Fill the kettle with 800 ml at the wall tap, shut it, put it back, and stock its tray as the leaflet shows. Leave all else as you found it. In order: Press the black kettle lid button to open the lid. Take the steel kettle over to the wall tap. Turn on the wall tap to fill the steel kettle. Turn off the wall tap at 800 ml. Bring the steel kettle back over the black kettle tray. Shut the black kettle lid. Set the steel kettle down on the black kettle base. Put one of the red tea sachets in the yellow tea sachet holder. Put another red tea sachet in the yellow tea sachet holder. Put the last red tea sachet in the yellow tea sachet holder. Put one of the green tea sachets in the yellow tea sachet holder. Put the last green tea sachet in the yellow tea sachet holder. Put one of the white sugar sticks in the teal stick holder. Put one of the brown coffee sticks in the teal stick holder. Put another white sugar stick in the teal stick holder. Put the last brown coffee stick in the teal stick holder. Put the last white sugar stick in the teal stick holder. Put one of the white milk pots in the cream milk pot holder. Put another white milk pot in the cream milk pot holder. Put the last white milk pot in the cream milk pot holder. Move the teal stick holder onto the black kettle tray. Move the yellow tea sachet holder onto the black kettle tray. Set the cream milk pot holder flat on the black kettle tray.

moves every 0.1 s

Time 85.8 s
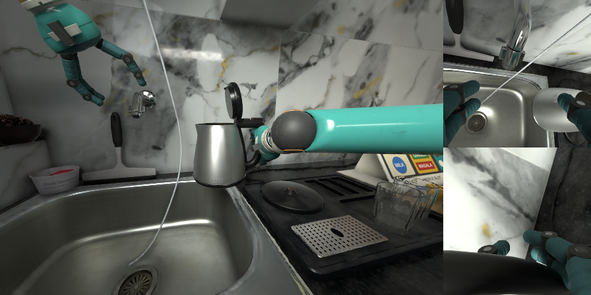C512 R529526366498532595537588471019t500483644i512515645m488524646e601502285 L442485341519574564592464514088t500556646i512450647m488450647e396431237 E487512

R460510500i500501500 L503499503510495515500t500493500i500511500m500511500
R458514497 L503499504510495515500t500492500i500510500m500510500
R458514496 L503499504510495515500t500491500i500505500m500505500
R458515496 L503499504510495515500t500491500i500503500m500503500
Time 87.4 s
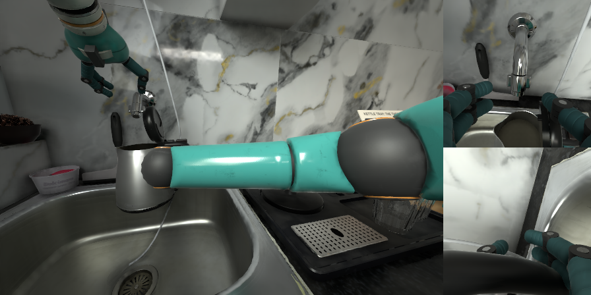C512 R477541364499532595537588470021t500482644i512516645m488524647e549512288 L443484345481552583598500522057t500538646i512464647m488464647e410423243 E487512

Rt500505498i500497499m500489497
Rt500501500i500500499m500491498
Rt500497501i500503501m500493499
R500500500t500495502i500504502m500495500 L500503504
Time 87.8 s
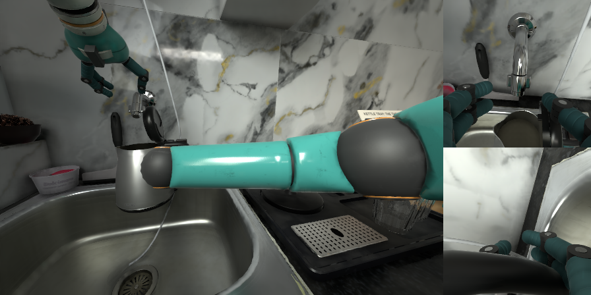C512 R477541364499532595537588470018t500484643i512514645m488524647e549512288 L443484345481552583598500522057t500538646i512464647m488464647e410423243 E487512

R500502501499501503500i500504501 L499510510500501500500
R500504502499502503500 L498515516
R500503502i500501500 L496516518500502500500
R500501501498501502500t500501500i500499500 L497514518
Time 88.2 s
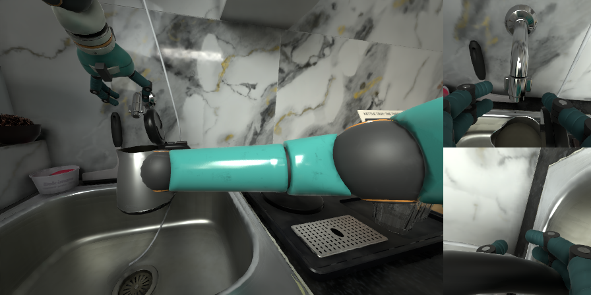C512 R477543365501532595536588470023t500480645i512518646m488525647e547513287 L442489351483552584598500520057t500538646i512464647m488464647e411427248 E487512

R500500500t500503499i500498500m500492498 L497511516
L498508513
R500498499499500503500 L498507511
R500498499t500499500 L498505509
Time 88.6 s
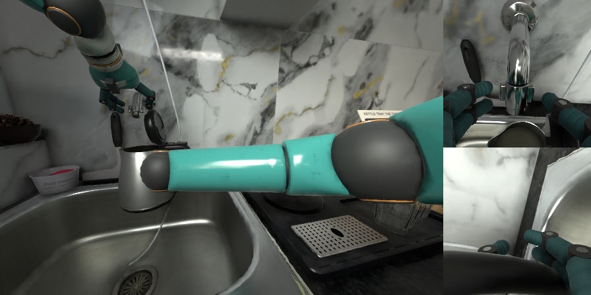C512 R477543365501533594536588469020t500482644i512516646m488525647e547513287 L441494357483552584598500520057t500538646i512464647m488464647e412432252 E487512

Ri500501500m500493499 L499503505
Rm500494499 L499501502
hold
Rt500502500i500499500m500492499 L500500500
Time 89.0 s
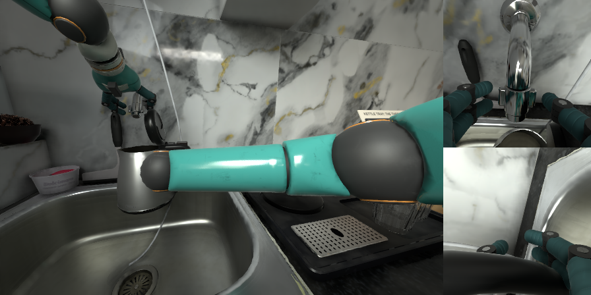C512 R477543365501533595536588469022t500481644i512517646m488524647e547513287 L441495359483552584598500520057t500538646i512464647m488464647e413433253 E487512

Rt500503499i500498499m500491498
Rt500503499
Rm500492498 L500500499t500495500i500505500m500505500
Rt500500501i500501500
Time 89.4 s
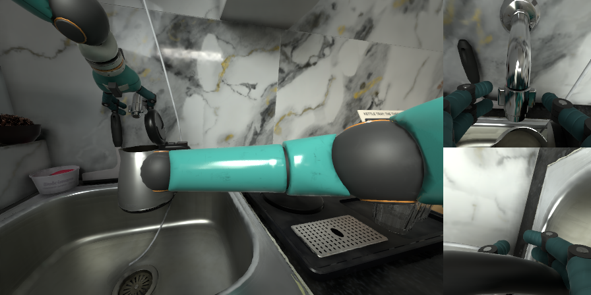C512 R477543365501533595536588469019t500483643i512515645m488524647e547513287 L441495359483552584598500520055t500537646i512465647m488465647e413433253 E487512

Lt500495500i500505500m500505500
L500500500t500495500i500505500m500505500
Rm500493499 Lt500494500i500505500m500505500
Rt500500499 Lt500494500i500505500m500505500
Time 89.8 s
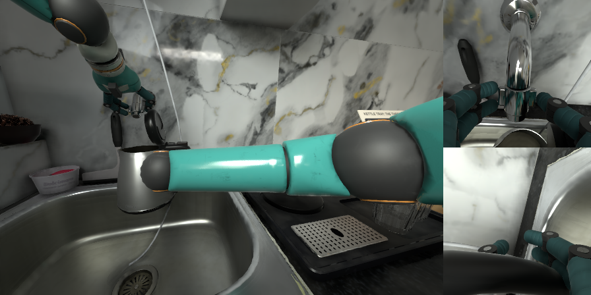C512 R477543365501533595536588469021t500482645i512516645m488524646e547513287 L441495359483552584598500520042t500530646i512471647m488471647e413433253 E487512

Rt500499500i500501501m500494499 Lt500499500i500501500m500501500
Lt500492498i500506499m500506499
Rt500501500i500499500m500492499 L499500500501505497500t500485495i500512497m500512497
Rt500502499 L497500500502514492500t500479493i500516495m500516495e478504488
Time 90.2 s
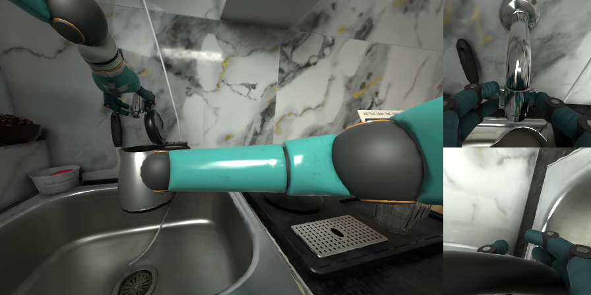C512 R477543365501533595536588469022t500481644i512517646m488525647e547513287 L441495359487552584599498517039t500528646i512472647m488472647e411434252 E487512

L496500500503519489500t500481493
L496500500503521488500t500480493i500517495m500517495
L496499500503522488500i500516496m500516496
Rt500499500i500501500 L496499501503522487500
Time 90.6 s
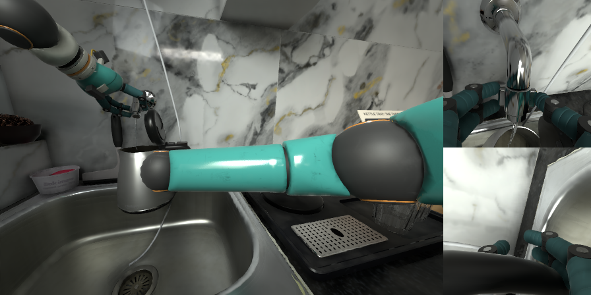C512 R477543365501533595536588469020t500483644i512516645m488525647e547513287 L440495359522549585597481486038t500528645i512473646m488473646e400438246 E487512

Rm500493498 L496499501504521487500
L496499502504521488500
Rt500502500i500499500m500491498 L496499502504522488500
Rt500505499i500496499m500490498 L496499503504521487500
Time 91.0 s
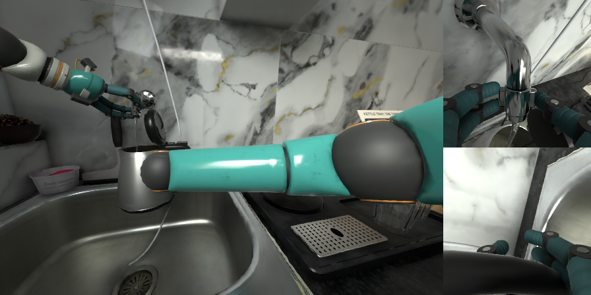C512 R477543365501533595536588469021t500482644i512516645m488524646e547513287 L440496359556538574582464456038t500528645i512473646m488473646e399443248 E487512

Rt500506498m500489497 L496499503503521488500
Rt500504499m500489498 L497498503503520489500
Rt500499500i500501500m500492499 L497499502503516490500
Rt500497501i500503500m500493499 L498498501502508494500
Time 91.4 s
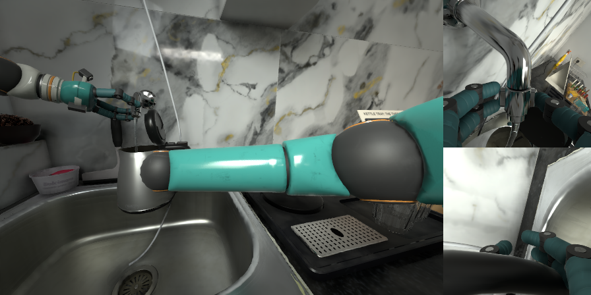C512 R477543365501533595536588469016t500485643i512513645m488524646e547513287 L439496360580524554559453434038t500528645i512473646m488473646e403458257 E487512

Rt500496501i500504501m500494499 L499498500
Rt500498501 L499497500501500500500
R500499499t500501500i500499500m500492498
Rt500505499i500496499m500489498
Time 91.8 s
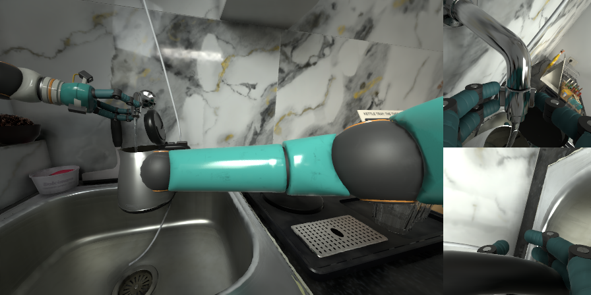C512 R477543365501532595536588469020t500482644i512516645m488524646e547513287 L439496360582523553557453433038t500528645i512473646m488473646e404460258 E487512

hold
Rt500502499i500498499m500490498
Rt500499500i500501500m500492498
Rt500497501i500503501m500493499
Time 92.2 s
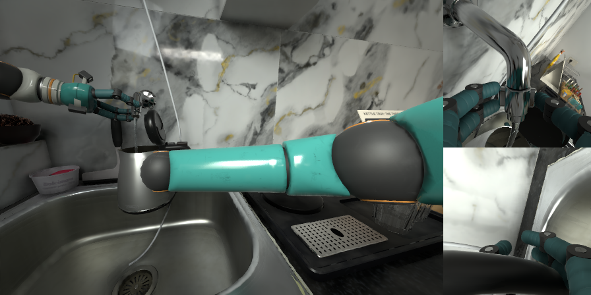C512 R477543365501532595536588469016t500485643i512513644m488524646e547513287 L439496360582523553557452433038t500528645i512473646m488473646e404460258 E487512

Rt500497501i500504501m500494499
Ri500502501
Rt500501500m500492499
Rt500503499i500498499m500491498
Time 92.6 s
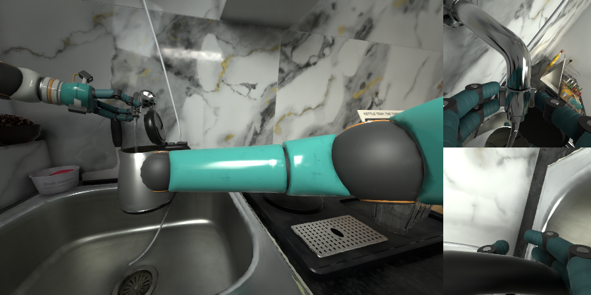C512 R477543365501532595536588469021t500482644i512516645m488524647e547513287 L439496360582523553557452433038t500528645i512473646m488473646e404460258 E487512

Rt500504499i500497499m500490498
Rt500502499
Rt500501500i500499500m500491498
Rt500499501i500501501m500492499
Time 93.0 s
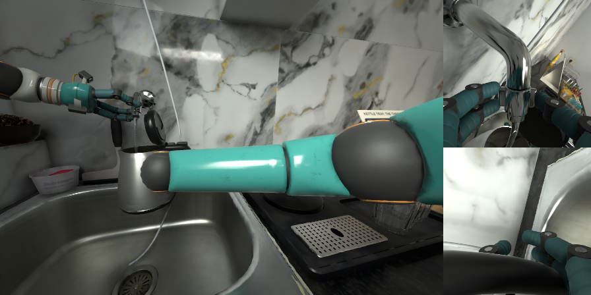C512 R477543365501532595536588469017t500485643i512514645m488524647e547513287 L439496360582523553557452433038t500528645i512473646m488473646e404460258 E487512

hold
Rt500499501i500502501m500493499
Rt500498501m500493499
Rt500498500i500503500m500494499
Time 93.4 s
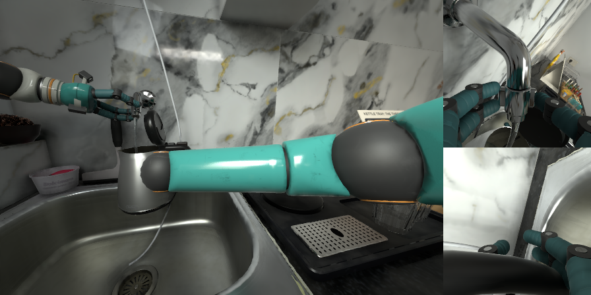C512 R477543365501532595536588469020t500482644i512515646m488525647e547513287 L439496360582523553557452433038t500528645i512473646m488473646e404460258 E487512

Rt500497500
Rm500495499
Rt500501500i500499500m500493499
Rt500504499i500497499m500490498
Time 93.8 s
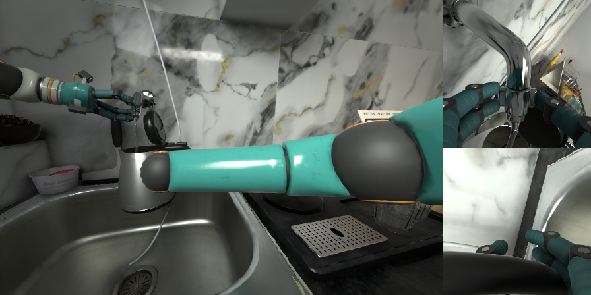C512 R477543365501532595536588469023t500481644i512518646m488525647e547513287 L439496360582523553557452433038t500528645i512473646m488473646e404460258 E487512

Rt500508497i500494498m500488497
Rt500506498
Rt500502500i500498500m500489498
Rt500499501i500501501m500491498
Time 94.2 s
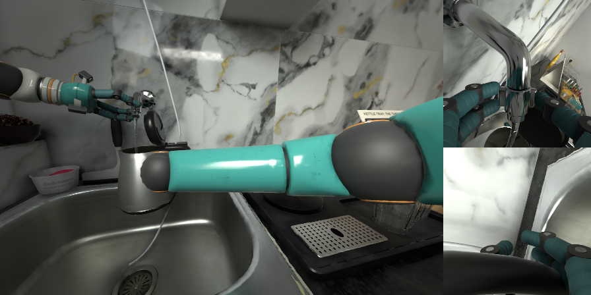C512 R477543365502532595536588469014t500486642i512513644m488524646e547513287 L439496360582523553557452433038t500528645i512473646m488473646e404460258 E487512

Rt500497501i500503501m500492499
Rt500496501i500504501m500493499
Rt500496501i500504501m500494499
hold
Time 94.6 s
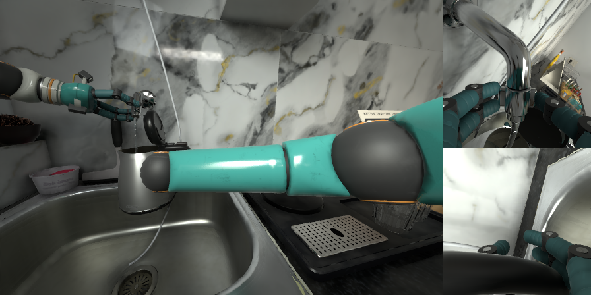C512 R477543365502532595536588469021t500482644i512516645m488525647e547513287 L439496360582523553557452433038t500528645i512473646m488473646e404460258 E487512

Rt500501500i500499500m500492499
Rt500503499i500497499m500491498
Rt500504499m500490498
Rt500502499
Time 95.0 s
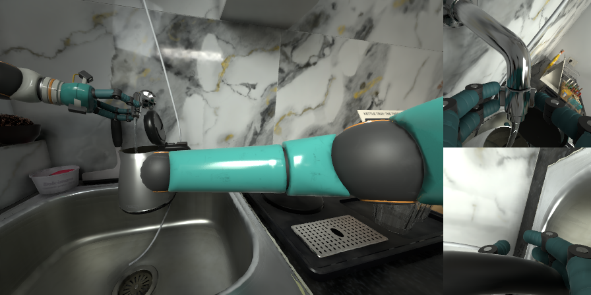C512 R477543365502532595536588469018t500484643i512515645m488525647e547513287 L439496360582523553557452433038t500528645i512473646m488473646e404460258 E487512

Ri500500501m500491498
Rt500499501i500501501m500492499
Rt500498501
Rt500498501i500501500m500493499
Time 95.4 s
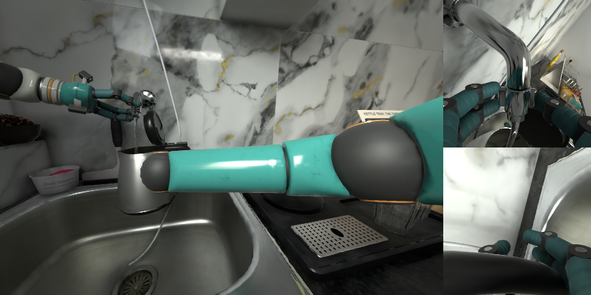C512 R477543365502532595536588469020t500483644i512515646m488525647e547513287 L439496360582523553557452433038t500528645i512473646m488473646e404460258 E487512

Rt500498501i500502500m500493499
Rt500497501i500503500m500494499
hold
hold
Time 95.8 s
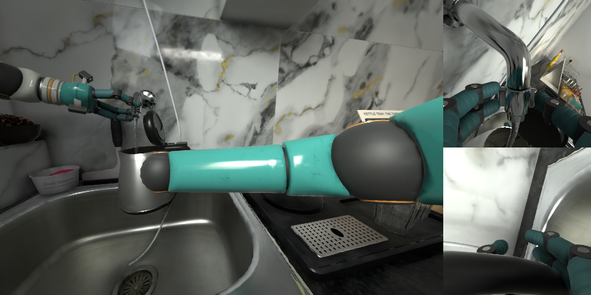C512 R477543365502532595536588469023t500481645i512518646m488525647e547513287 L439496360582523553557452433038t500528645i512473646m488473646e404460258 E487512

Rt500502499i500499500m500492498
Rt500503499i500497500m500490498
Rt500504498i500496499
hold
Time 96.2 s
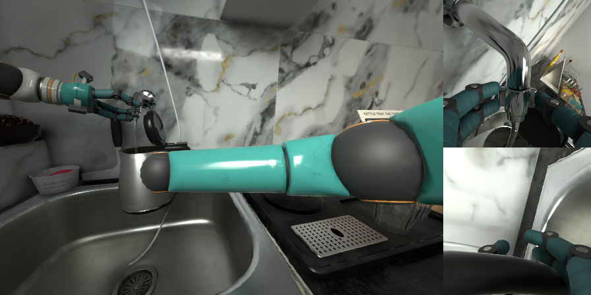C512 R477543365502532595536588469020t500483644i512516646m488525647e547513287 L439496360582523553557452433038t500528645i512473646m488473646e404460258 E487512

Rt500501500i500499500
Rt500499500i500501500m500491498
Rt500499501m500492499
hold
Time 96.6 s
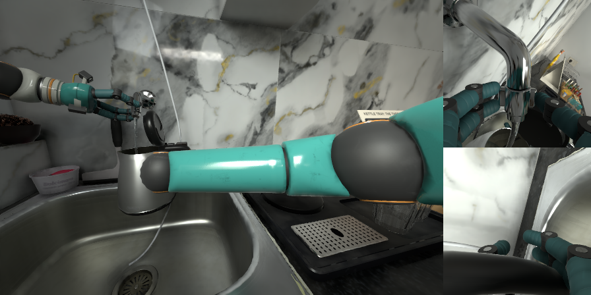C512 R477543365502532595537588470019t500483643i512515645m488525647e547513287 L439496360582523553557452433038t500528645i512473646m488473646e404460258 E487512

hold
hold
hold
hold
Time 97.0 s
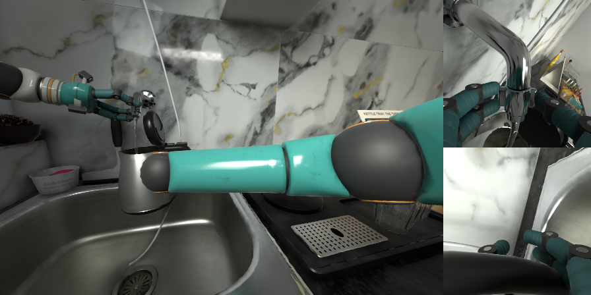C512 R477543365502532595537588470020t500483644i512516645m488526647e547513287 L439496360582523553557452433038t500528645i512473646m488473646e404460258 E487512

Rt500499500i500501500m500492498
hold
Ri500501501m500492499
Rt500501499i500499500m500491498
